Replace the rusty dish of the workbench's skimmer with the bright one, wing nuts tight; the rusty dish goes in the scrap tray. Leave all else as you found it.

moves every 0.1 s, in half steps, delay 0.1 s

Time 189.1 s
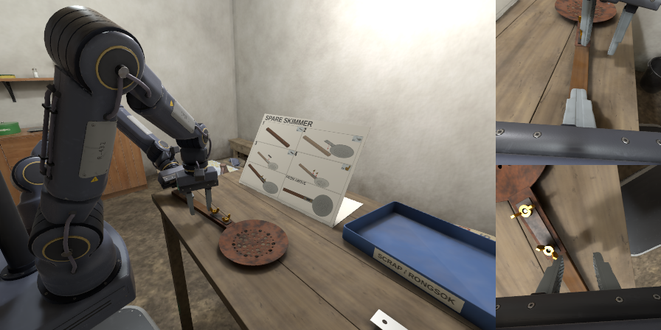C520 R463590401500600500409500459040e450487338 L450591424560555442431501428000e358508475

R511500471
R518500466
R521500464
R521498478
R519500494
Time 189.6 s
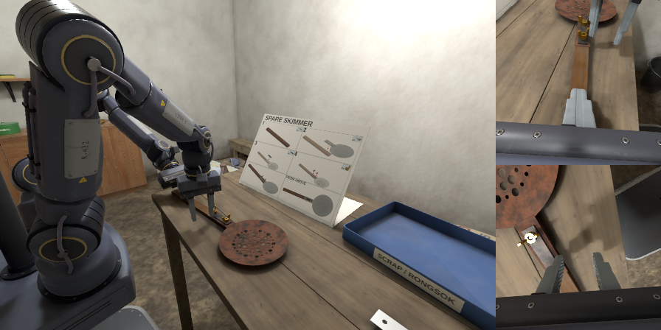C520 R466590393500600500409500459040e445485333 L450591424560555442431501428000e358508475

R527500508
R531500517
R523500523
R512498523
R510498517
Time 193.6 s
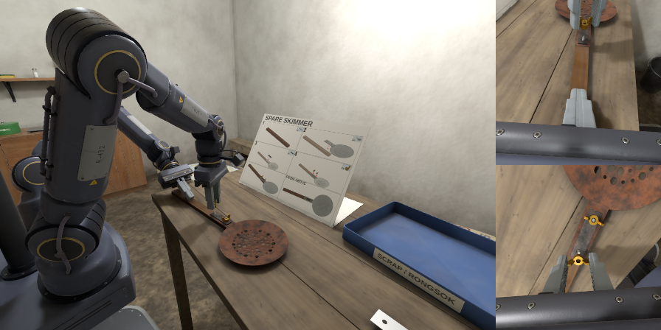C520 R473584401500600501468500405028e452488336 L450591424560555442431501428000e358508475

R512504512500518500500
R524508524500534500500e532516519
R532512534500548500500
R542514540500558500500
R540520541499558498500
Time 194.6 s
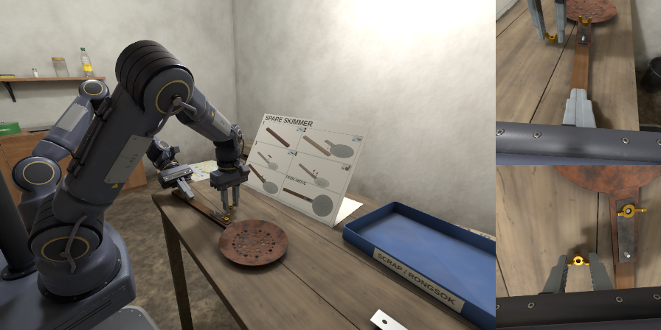C520 R485594412500600500423499436028e465496347 L450591424560555442431501428000e358508475

hold
hold
hold
hold
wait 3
R500486500
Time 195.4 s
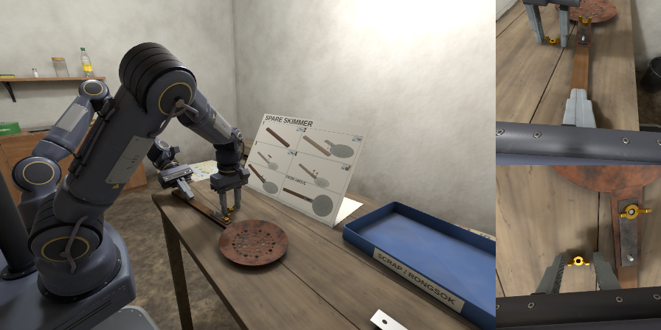C520 R485595412500600500423500437040e466497348 L450591424560555442431501428000e358508475

R499472498
R498454496502508499500
R498446490500520500500
R498456477500544500500
R498472466500566500500
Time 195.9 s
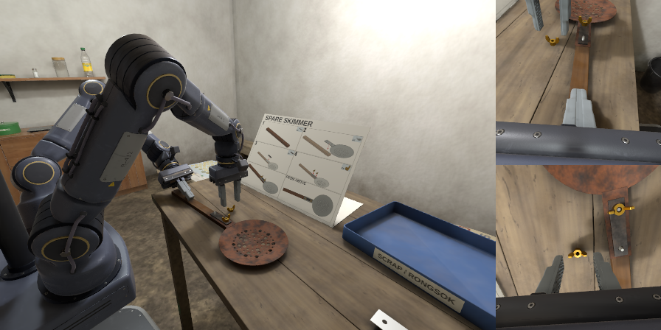C520 R485587411500600500419500442040e462494345 L450591424560555442431501428000e358508475

R496484460500578500500
R495486459500582500500
R497486458500584500500
R497486458500584500500
R497488460500580500500
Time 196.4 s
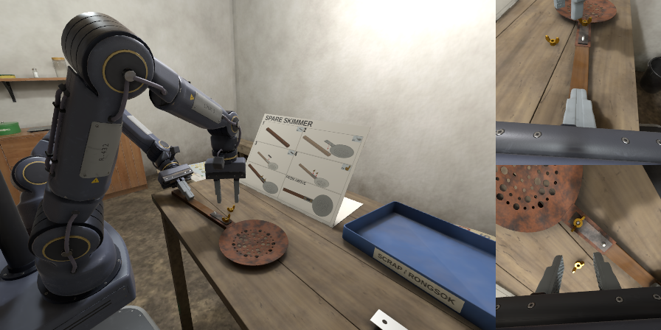C520 R484582401500600500400500508040e452488339 L450591424560555442431501428000e358508475

R496488460501576502500
R497490469501564502500
R498492475500552500500
R499494483500534500500
R498496490500520500500
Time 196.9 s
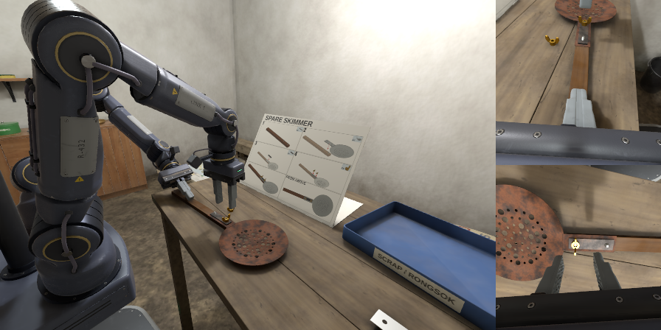C520 R483579392500600501424500565040e444485334 L450591424560555442431501428000e358508475

R498498495
R499498498498502501500
hold
R500500500
R500502500500500500478
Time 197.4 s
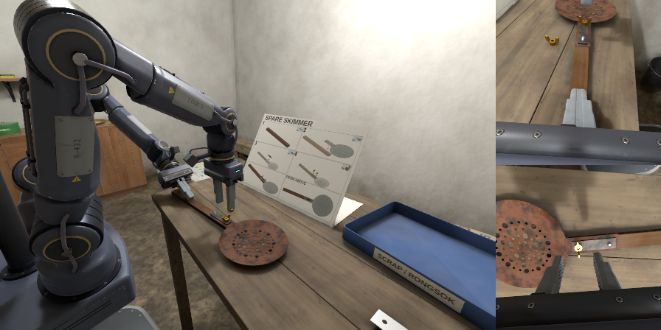C520 R483579391500600500430500572040e443484334 L450591424560555442431501428000e358508475

R500514500
R499526498500498500500
R497538499
R498540501
R500536500500498500500
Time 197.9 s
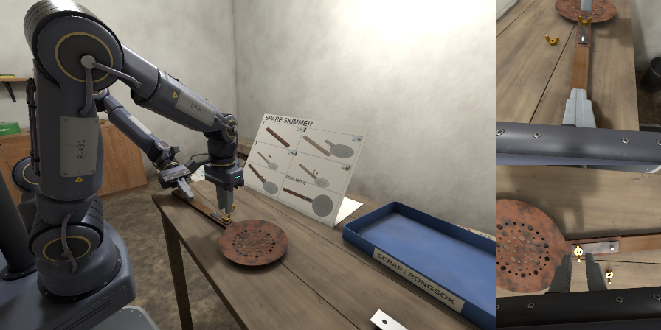C520 R483584391500600500430500571018e446485335 L450591424560555442431501428000e358508475

R500524500
hold
R500502500
hold
R499500498501500497481
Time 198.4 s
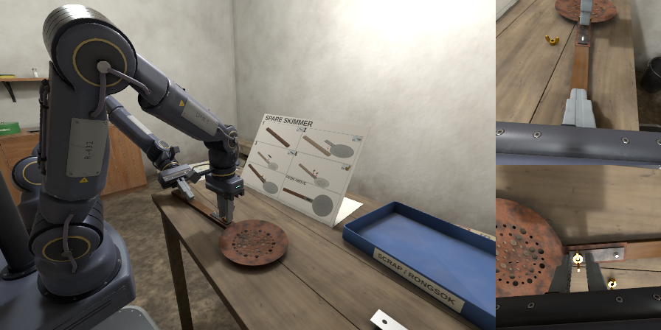C520 R483589391500600500429500570018e448486337 L450591424560555442431501428000e358508475

hold
R500500500500500500500
R500500500
hold
hold
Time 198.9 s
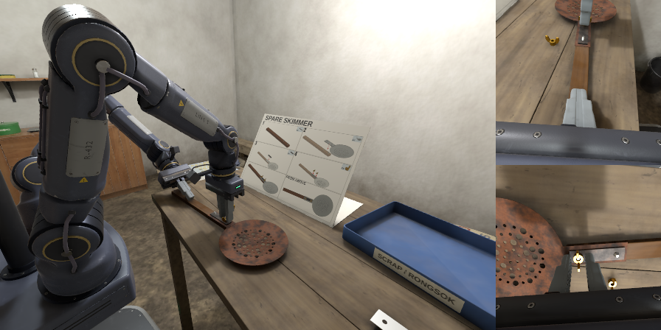C520 R483589391500600500429500570018e448486337 L450591424560555442431501428000e358508475

hold
hold
hold
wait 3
R500500500500456500500
R500500500500412500500
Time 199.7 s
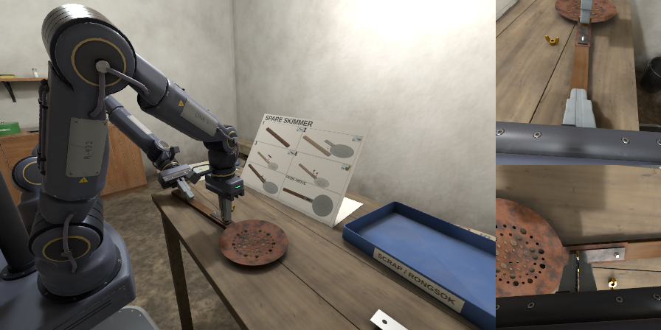C520 R483589391500600500429500570002e448486337 L450591424560555442431501428000e358508475

R500498500500390500500e509506490
R500498500500390500500
R500498500499392498500
R500498500499396498538
R500498500500436500500
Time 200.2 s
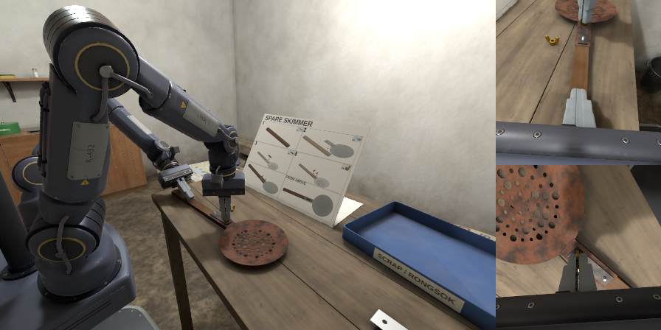C520 R483589391500600500401500487002e450487335 L450591424560555442431501428000e358508475

hold
hold
hold
hold
hold
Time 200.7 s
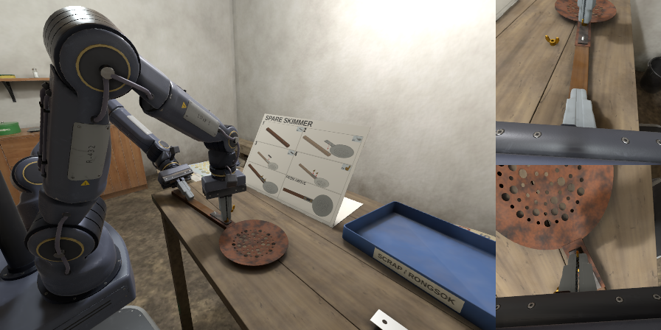C520 R483589391500600500409500460002e450488335 L450591424560555442431501428000e358508475

hold
R497500499
hold
hold
hold
R517506488
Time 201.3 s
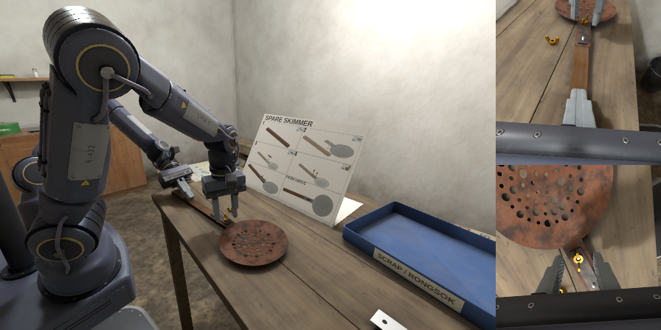C520 R483589391500600500408500460040e450488335 L450591424560555442431501428000e358508475

R533510476499498498500
R533508481
R524502494500500500500
R525500507
R531498515
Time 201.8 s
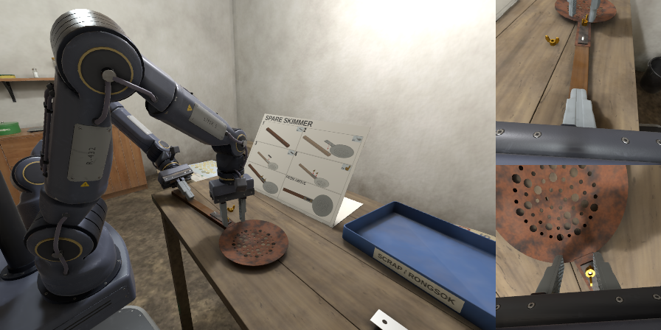C520 R489591388500600500409500459040e452489335 L450591424560555442431501428000e358508475

R524498520
R511500524
R496500526
R489500529
R481498532
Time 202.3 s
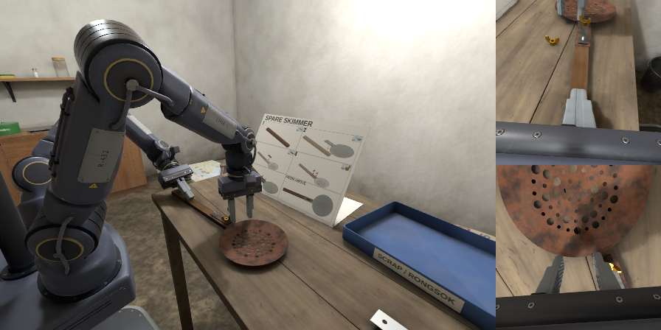C520 R494591393500600500409500459040e457491338 L450591424560555442431501428000e358508475

R477498532
R477498521
R476500506
R473500492
R469500483
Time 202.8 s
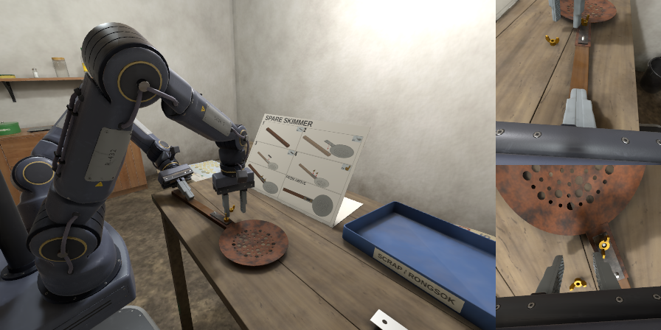C520 R488591399500600500409500459040e457491340 L450591424560555442431501428000e358508475

R475500478
R488498477
R501498473
R509498472
R518500466
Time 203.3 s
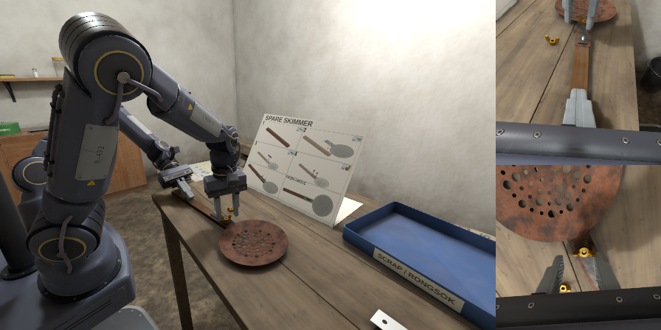C520 R484591394500600500409500459040e453489337 L450591424560555442431501428000e358508475

R522500466
R522498480
R519498494
R525500507
R531500515
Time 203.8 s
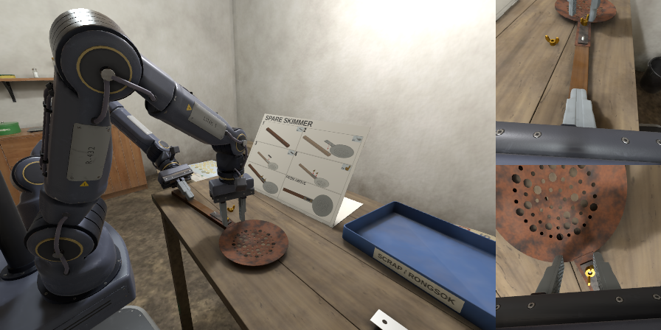C520 R489590388500600500409500459040e452488335 L450591424560555442431501428000e358508475

R524498520
R510498522
R496500526
R489500529
R481500532
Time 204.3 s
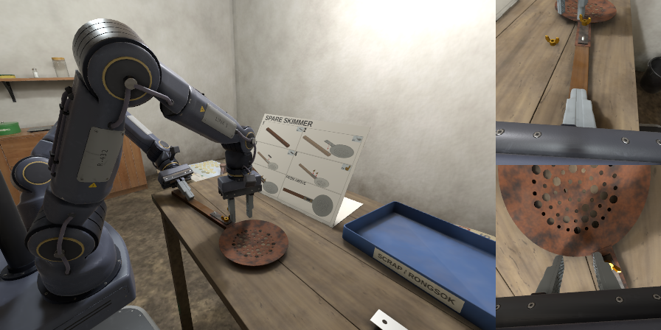C520 R493590393500600500409500459040e456491338 L450591424560555442431501428000e358508475

R478498534
R477498521
R478498505
R472500491
R467500484
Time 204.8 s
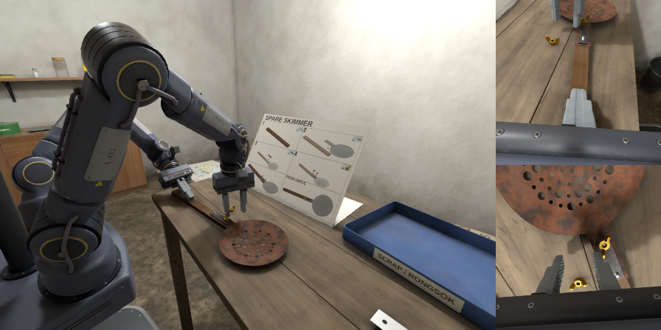C520 R489590399500600500409500459040e457491340 L450591424560555442431501428000e358508475

R475500478
R489498476
R501498473
R508498474
R508500483
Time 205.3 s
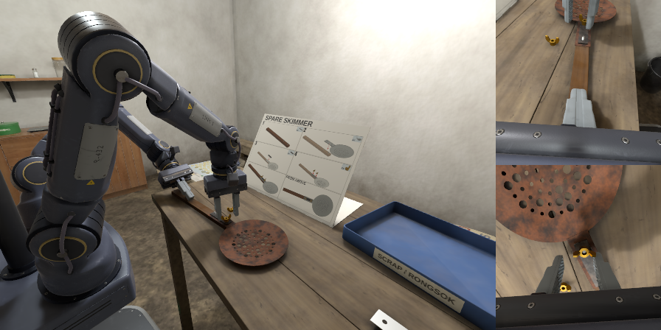C520 R484590394500600500409500459040e452488337 L450591424560555442431501428000e358508475

hold
R499500498
hold
hold
hold
R509498485
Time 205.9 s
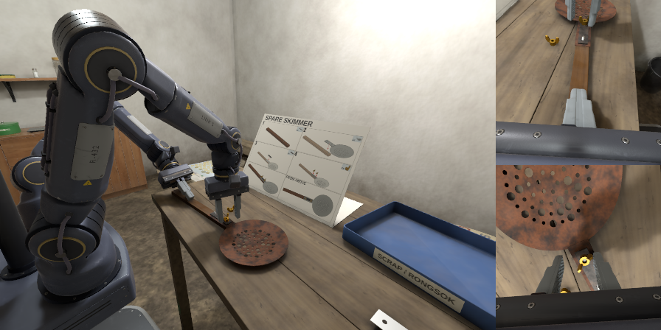C520 R485590392500600500409500459040e452488336 L450591424560555442431501428000e358508475

R518498472
R522498475
R521498493
R527500506
R531500515e527514506
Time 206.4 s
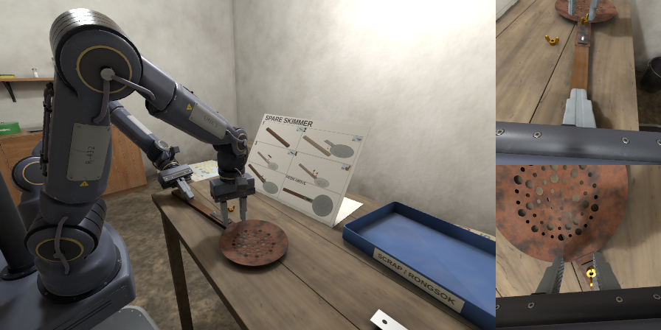C520 R490590388500600500409500459040e451488335 L450591424560555442431501428000e358508475

R522498521
R510498522
R496498526
R489500529
R481500532
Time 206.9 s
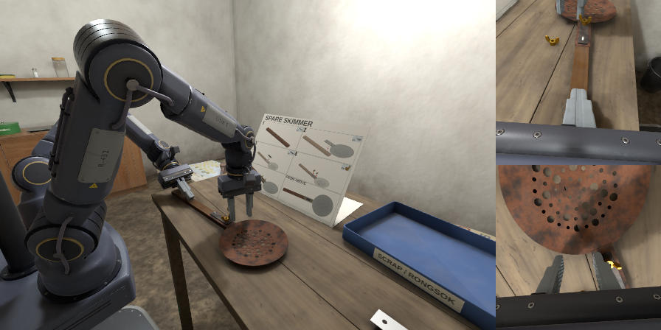C520 R493590394500600500409500459040e457491337 L450591424560555442431501428000e358508475

R477500532
R477498521
R478498505
R473498492
R469498483
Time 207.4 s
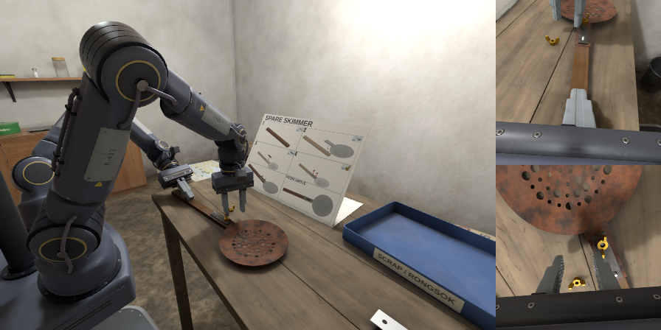C520 R488590399500600500409500459040e457491340 L450591424560555442431501428000e358508475

R475500478
R488500477
R499500474
R509498472
R518498466
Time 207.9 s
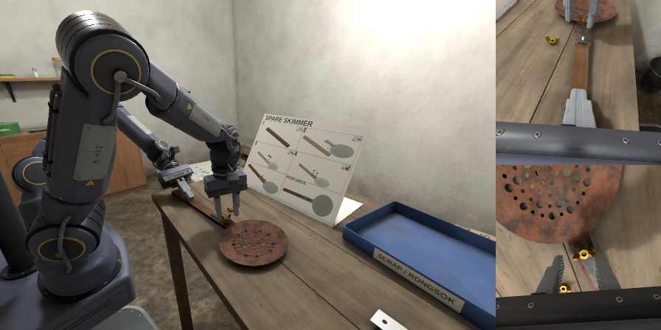C520 R484590393500600500409500459040e453488337 L450591424560555442431501428000e358508475

R522498466
R521500478
R519500494
R526500508
R531498517
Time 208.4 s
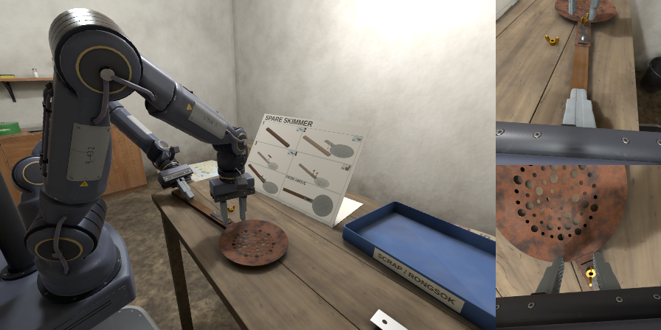C520 R490590388500600500409500459040e451488334 L450591424560555442431501428000e358508475

R524498520
R510500522
R496500526
R489498529
R481498530
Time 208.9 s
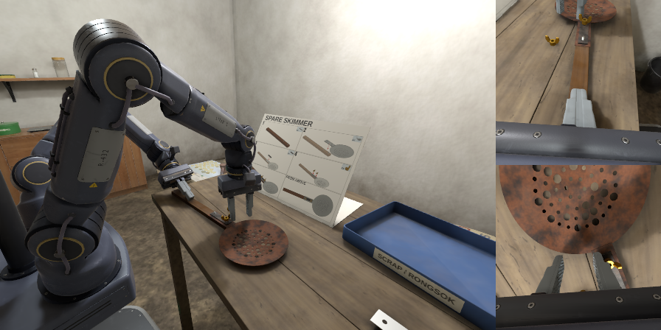C520 R493590394500600500409500459040e456491338 L450591424560555442431501428000e358508475

R477500532
R477500521
R476500506
R473498492
R467498484
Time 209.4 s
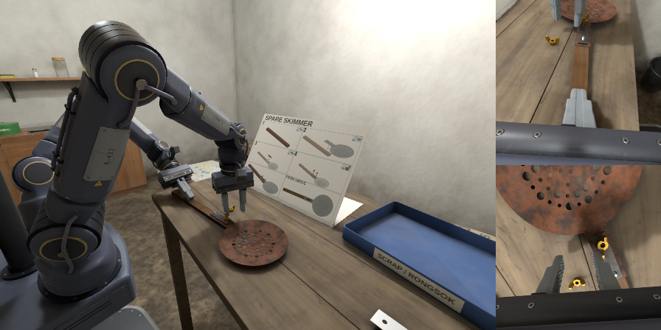C520 R488590399500600500409500459040e457491340 L450591424560555442431501428000e358508475

R475498478
R486500473
R488500479
R488500488
R494498487
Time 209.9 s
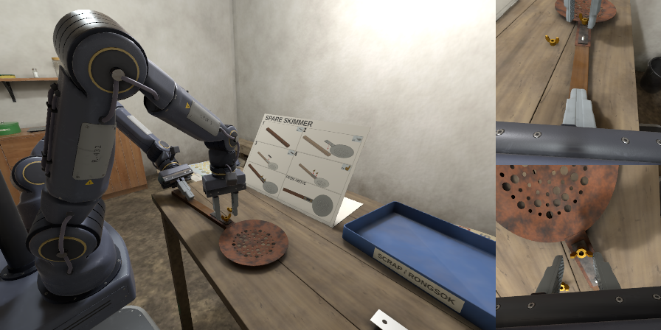C520 R483590394500600500409500459040e452488337 L450591424560555442431501428000e358508475

R504498481
R506498484
hold
hold
R499500498500500500482
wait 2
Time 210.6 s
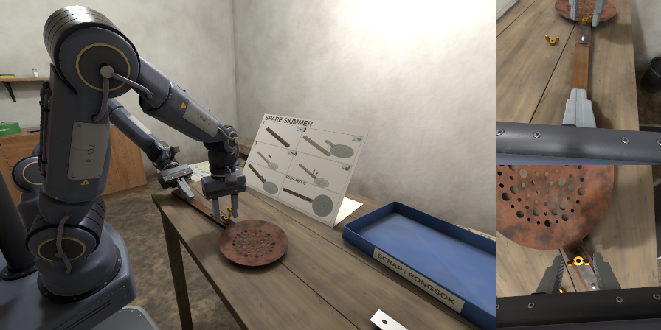C520 R483590391500600500409500459040e450487335 L450591424560555442431501428000e358508475

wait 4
R500500500500500500492
hold
hold
R500500500500454500500
R500500500500408500500
